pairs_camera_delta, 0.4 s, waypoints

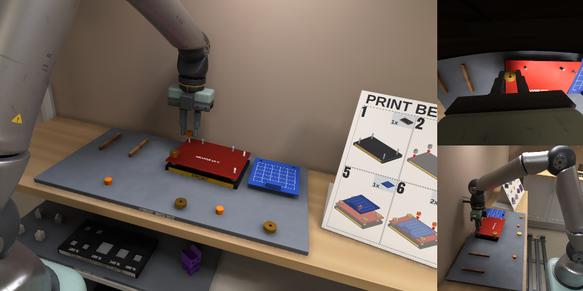R -79 -39 773, -9 88 46, 97 18 -15, 24. Camera 1261, 9 -88 -46

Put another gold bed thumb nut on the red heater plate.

position x=-1 y=+9 z=+5 grip=-22
